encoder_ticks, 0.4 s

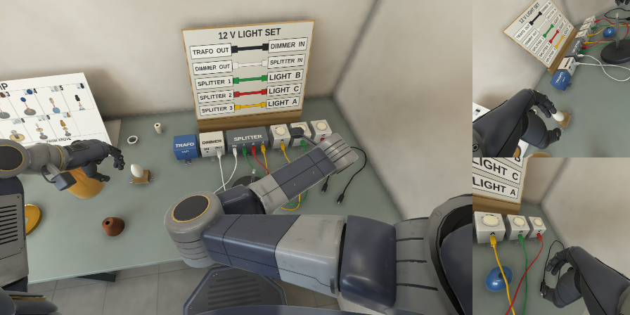R joints -60 64 110 119 -48 -50 -16, 397 -323 121, 0 0 -100, 61 -80 0, 28, tips 15 26 124, 24 68 125, 6 68 125, -10 40 66, -21 39 59. L joints 78 39 -63 108 60 -89 -28, 435 288 182, 0 -1 -100, -82 58 -1, 27, tips 14 -26 125, 23 -68 125, 6 -68 125, -10 -40 66, -21 -39 59. Torso joints 620. Base. Camera 102 -8 689, 54 -8 -84, -14 -99 0
1371,2780,3302,3399,1501,1474,1866,28,15,26,124,24,68,125,6,68,125,-10,40,66,-21,39,59,2932,2490,1336,3277,2731,1041,1734,27,14,-26,125,23,-68,125,6,-68,125,-10,-40,66,-21,-39,59,620,0,0,2048

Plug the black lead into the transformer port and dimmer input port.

1424,2891,3327,3358,1194,1577,2233,28,15,26,124,24,68,125,6,69,125,-10,40,66,-21,39,59,2960,2496,1331,3279,2730,1038,1742,27,15,-27,125,23,-68,125,6,-67,125,-10,-40,66,-21,-39,59,620,0,0,2048
